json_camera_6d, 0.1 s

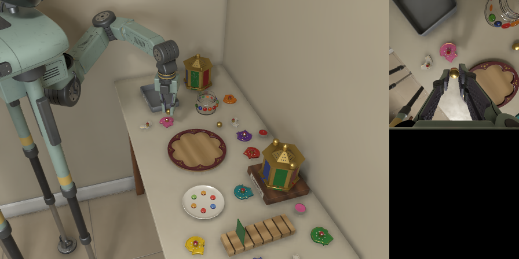R -100 -82 1447, -1 74 67, 98 13 -13, 19. Base. Camera 1775, 2 -75 -66
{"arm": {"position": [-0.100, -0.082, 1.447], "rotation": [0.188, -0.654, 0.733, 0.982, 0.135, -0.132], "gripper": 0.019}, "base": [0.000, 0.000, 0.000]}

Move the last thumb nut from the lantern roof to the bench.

{"arm": {"position": [-0.129, -0.034, 1.415], "rotation": [0.368, -0.607, 0.704, 0.930, 0.249, -0.270], "gripper": 0.010}, "base": [0.000, 0.000, 0.000]}
